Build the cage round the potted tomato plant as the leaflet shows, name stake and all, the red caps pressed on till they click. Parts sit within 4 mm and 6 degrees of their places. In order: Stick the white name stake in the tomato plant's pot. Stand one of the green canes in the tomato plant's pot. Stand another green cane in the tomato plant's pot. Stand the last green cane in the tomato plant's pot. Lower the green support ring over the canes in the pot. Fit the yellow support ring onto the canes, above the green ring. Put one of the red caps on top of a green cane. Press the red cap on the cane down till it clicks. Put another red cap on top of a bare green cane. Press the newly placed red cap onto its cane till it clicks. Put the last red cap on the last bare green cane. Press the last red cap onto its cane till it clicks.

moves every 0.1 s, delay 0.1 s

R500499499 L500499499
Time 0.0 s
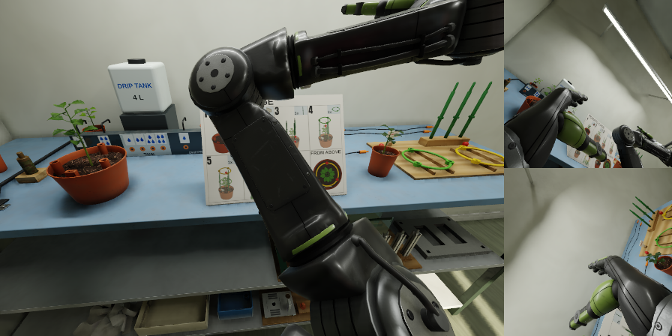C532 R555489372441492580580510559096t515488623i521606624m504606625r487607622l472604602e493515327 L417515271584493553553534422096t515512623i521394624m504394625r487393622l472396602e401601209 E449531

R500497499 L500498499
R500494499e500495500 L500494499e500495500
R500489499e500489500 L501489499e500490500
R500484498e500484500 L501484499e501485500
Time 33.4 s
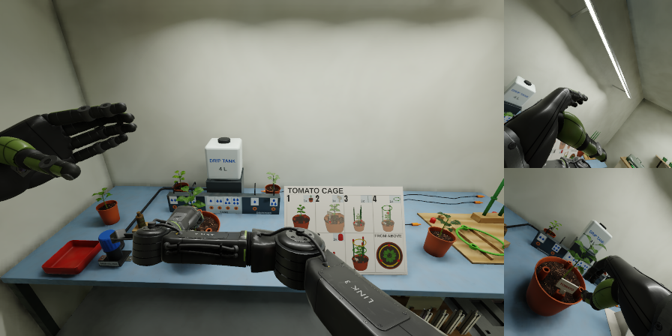C525 R455609374507588548511452587021t513537624i521573625m504574625r490540566l479539560e526578321 L455517310600493498501534406096t515512623i521394624m504394625r487393622l472396602e408603266 E482525

R554490500506510508500
R553491500506510508500e542504505
R553492501505510508500e542502503
R552493502505510508500e541504500
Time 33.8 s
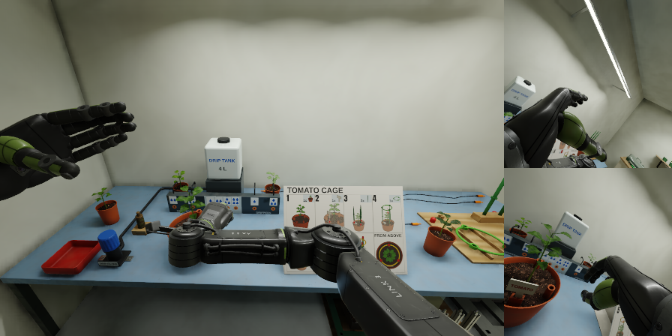C525 R477605374504584554529447580021t513537624i521573625m504574625r490540566l479539560e545581325 L455517310600493498501534406096t515512623i521394624m504394625r487393622l472396602e408603266 E482525

R552495501506510507500e540504498
R551495501506510507500
R551495501505509508500
R550496502506509508500
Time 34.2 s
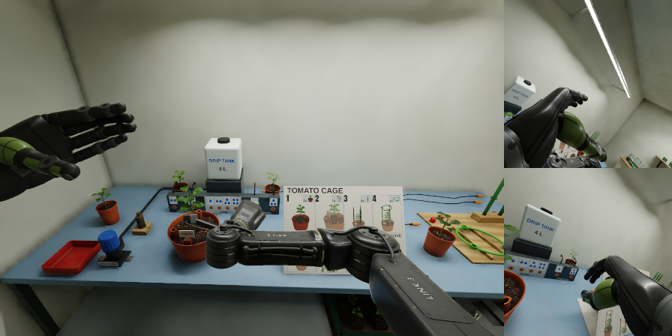C525 R499602375502580561546445570021t513537624i521573625m504574625r490540566l479539560e562582324 L455517310600493498501534406096t515512623i521394624m504394625r487393622l472396602e407604266 E482525

R550496502506510508500e537501490
R549497502506510508500e535498489
R549496502505509508500
R549497502505509508500
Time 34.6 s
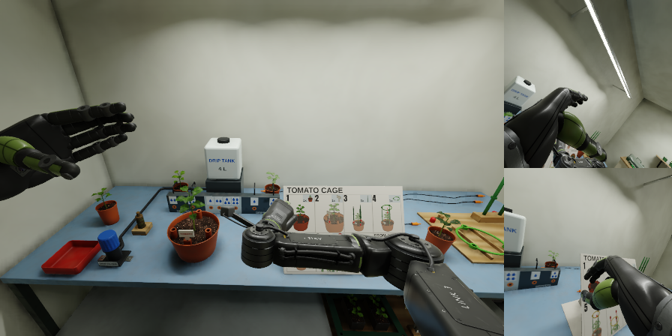C525 R520600377501574567562447558021t513537624i521573625m504574625r490540566l479539560e579583320 L455517310600493498501534406096t515512623i521394624m504394625r487393622l472396602e407603266 E482525

R549497501506510507500
R548497501506510507500e532497482
R548497501506510508500e530493482
R548497501506509508500e529492480
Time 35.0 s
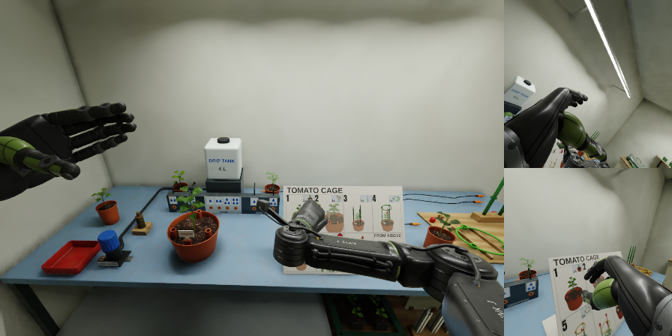C525 R542599378503569573575450544021t513537624i521573625m504574625r490540566l479539560e594582312 L455517310600493498501534406096t515512623i521394624m504394625r487393622l472396602e407603266 E482525

R548497501505509508500e528492479
R547496501505509508500e524491480
R547496500506510508500e523492479
R548495500506510508500e521490479
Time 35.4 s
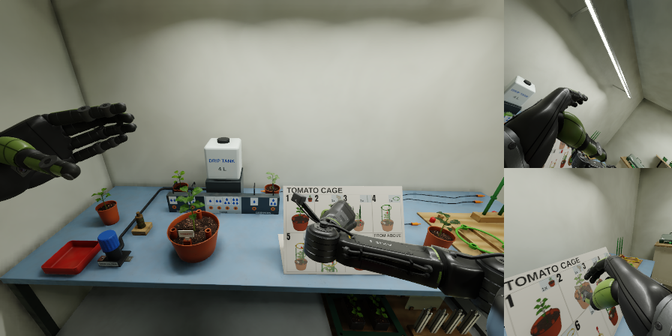C525 R562598379505563577586457529021t513537624i521573625m504574625r490540566l479539560e607579303 L455517310600493498501534406096t515512623i521394624m504394625r487393622l472396602e407603266 E482525

R548495500506510508500e521486479
R548494499506509508500
R548493499506509507500
R547492498505509507500
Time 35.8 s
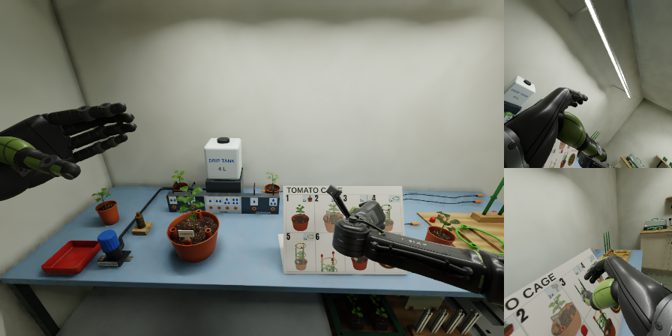C525 R584596380509557582593467513021t513537624i521573625m504574625r490540566l479539560e617573293 L455517310600493498501534406096t515512623i521394624m504394625r487393622l472396602e407603266 E482525

R547492498505510508500
R544491498505509508500
R538492498505507506500
R527494497504505504500
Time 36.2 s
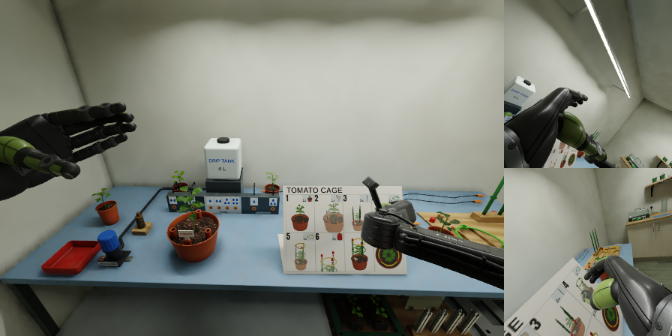C525 R604593380514552585597477498021t513537624i521573625m504574625r490540566l479539560e622567285 L455517310600493498501534406096t515512623i521394624m504394625r487393622l472396602e407603266 E482525

R516496498502504502500
R506497498
hold
R499498499500500500500
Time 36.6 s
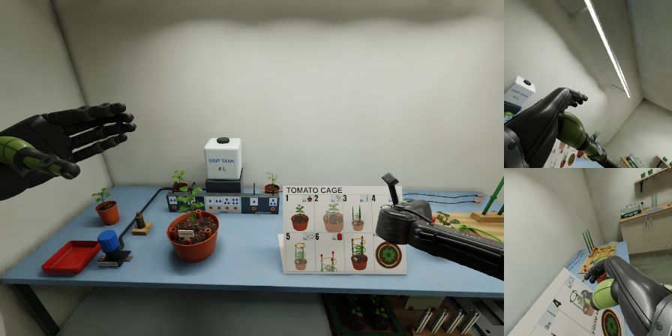C525 R613592380517549586598482491021t513537624i521573625m504574625r490540566l479539560e624564282 L455517310600493498501534406096t515512623i521394624m504394625r487393622l472396602e407603266 E482525

hold
hold
B500497500
B499492500
B499487500
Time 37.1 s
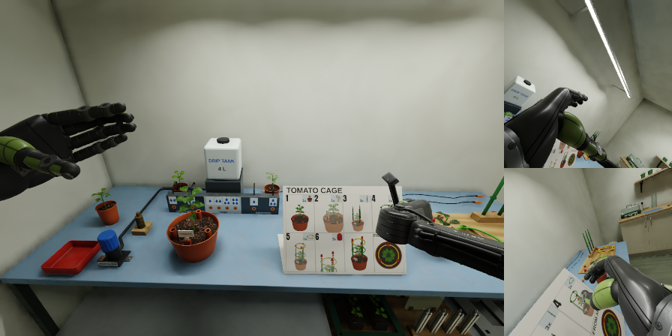C525 R613591380517549586598481491021t513537624i521573625m504574625r490540566l479539560e624564282 L455517310600493498501534406096t515512623i521394624m504394625r487393622l472396602e407603266 E482525

B498481500
B497476500
B497471500
B497466500
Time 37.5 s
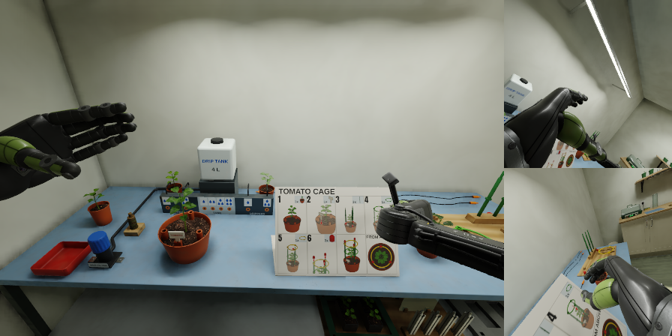C525 R613592380517549585598482491021t513537624i521573625m504574625r490540566l479539560e623564281 L455517310600493498501534406096t515512623i521394624m504394625r487393622l472396602e406603266 E482525

B496461500
B496457501
B495454501
B495450500
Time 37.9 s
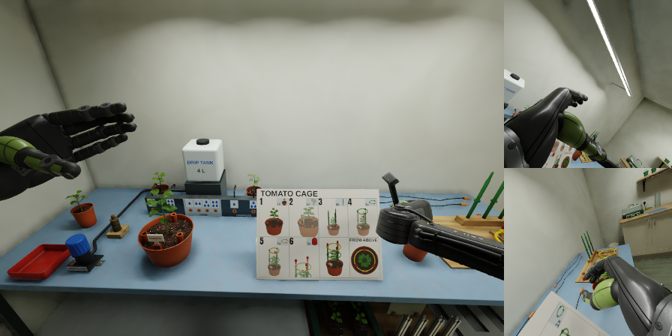C525 R613592380517549585598481491021t513537624i521573625m504574625r490540566l479539560e622564281 L455517310600493498501534406096t515512623i521394624m504394625r487393622l472396602e405603266 E482525

B495447500
B494444500
B494441500
B494440500
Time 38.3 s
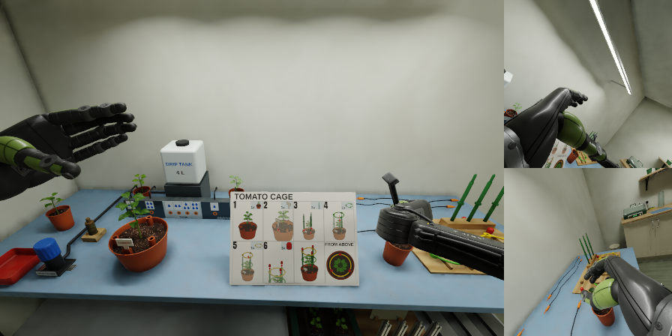C525 R613592380517549585598481491021t513537624i521573625m504574625r490540566l479539560e621564281 L455517310600493498501534406096t515512623i521394624m504394625r487393622l472396602e404603266 E482525

B494439500
B494438500
B494437501
B494437501
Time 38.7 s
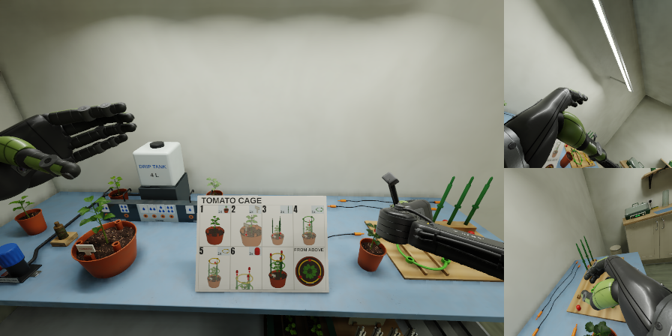C525 R613592380517549585598482491021t513537624i521573625m504574625r490540566l479539560e621564281 L455517310600493498501534406096t515512623i521394624m504394625r487393622l472396602e403603266 E482525

B493438500
B494440500
B494441500
B494442500
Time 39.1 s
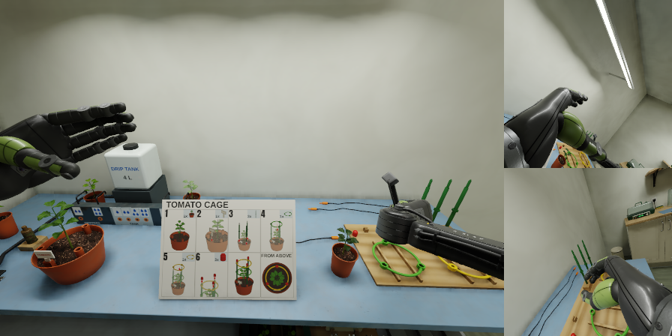C525 R613592380517549585598482492021t513537624i521573625m504574625r490540566l479539560e620564281 L455517310600493498501534406096t515512623i521394624m504394625r487393622l472396602e403603266 E482525

B494445500
B495448501
B495452500
B496456500
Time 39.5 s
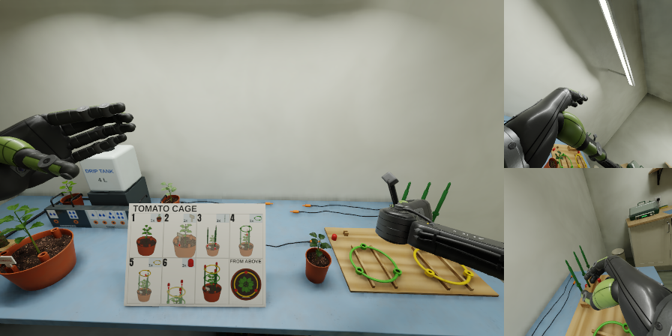C525 R612592380517549585598482492021t513537624i521573625m504574625r490540566l479539560e621564281 L455517310600493498501534406096t515512623i521394624m504394625r487393622l472396602e403603266 E482525

B496460500
B496464501
B497469500
B498473500
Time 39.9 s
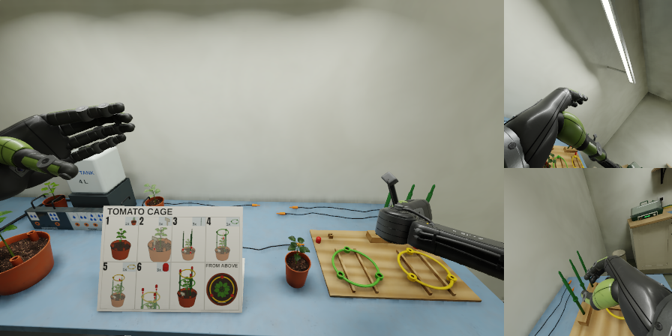C525 R612592380517549585598482492021t513537624i521573625m504574625r490540566l479539560e622564281 L454517310600493498501534406096t515512623i521394624m504394625r487393622l472396602e404604266 E482525

B498478500
B498484500
B499490500
B499495500
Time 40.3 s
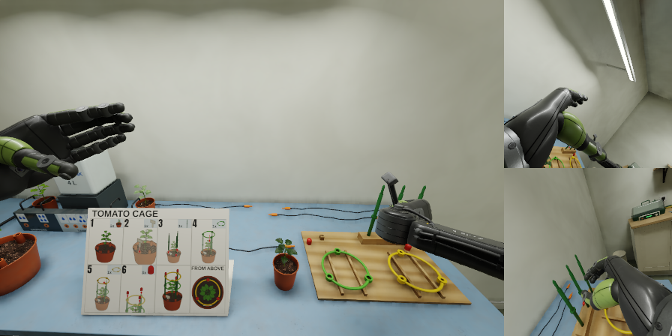C525 R612592380517549585598482492021t513537624i521573625m504574625r490540566l479539560e623564281 L454517310600493498501534406096t515512623i521394624m504394625r487393622l472396602e405604266 E482525

hold
hold
hold
hold
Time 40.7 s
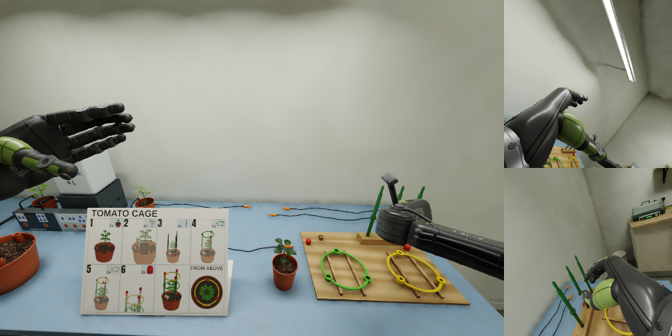C525 R612591380517549586598481492021t513537624i521573625m504574625r490540566l479539560e624564282 L454517310600493498501534406096t515512623i521394624m504394625r487393622l472396602e407604266 E482525

R505500501501501501500t501495501i502498500m502496500 L501499499
R511500503t502486501i503497500m503496500
R518501507502503502500m502497500
R526502510503505504500
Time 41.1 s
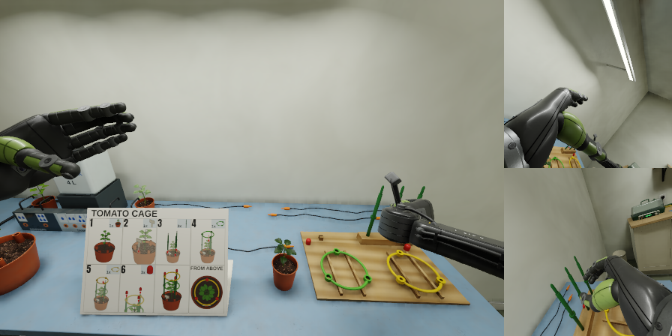C525 R616592381517548586598483490027t514529625i523571625m506571625r490540566l479539560e624564281 L455517310600493498501534406096t515512623i521394624m504394625r487393622l472396602e407603266 E482525

R531504512503505505500
R534504513504505505500
R536504514504506505500
R536504514504506505500
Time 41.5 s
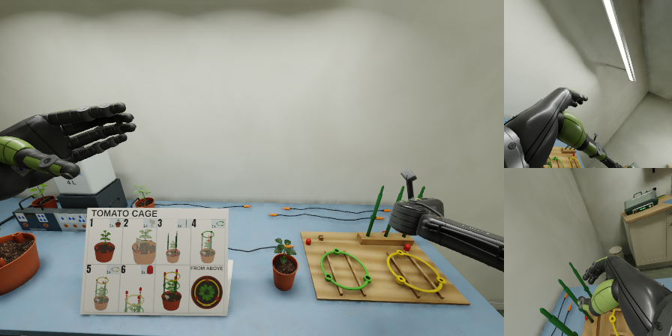C525 R630594388521545587598491482032t514523625i524570625m506570625r490540566l479539560e624565282 L455517310600493498501534406096t515512623i521394624m504394625r487393622l472396602e407603266 E482525

R534504513503505504500
R531503512503505504500
R524502509503504503500
R517501506502503502500
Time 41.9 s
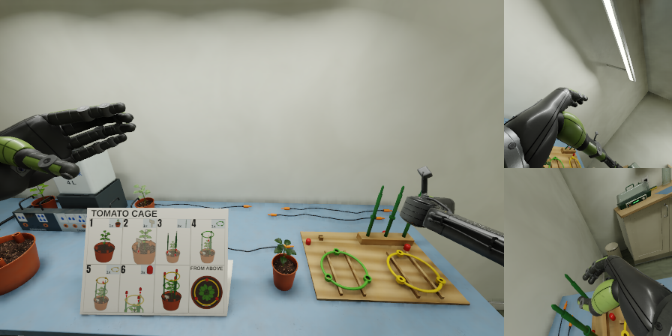C525 R645597394524543587597498474032t514523625i524570625m506570625r490540566l479539560e622567285 L455517310600493498501534406096t515512623i521394624m504394625r487393622l472396602e407603266 E482525

R508500502
R502498499
hold
hold
hold
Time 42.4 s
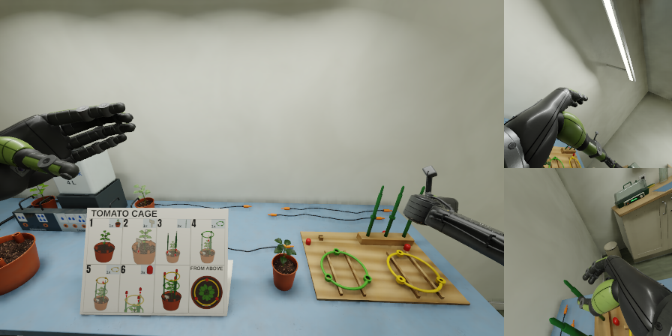C525 R648597395525542587596500472032t514523625i524570625m506570625r490540566l479539560e621569287 L455517310600493498501534406096t515512623i521394624m504394625r487393622l472396602e407603266 E482525

hold
hold
R497498498
hold
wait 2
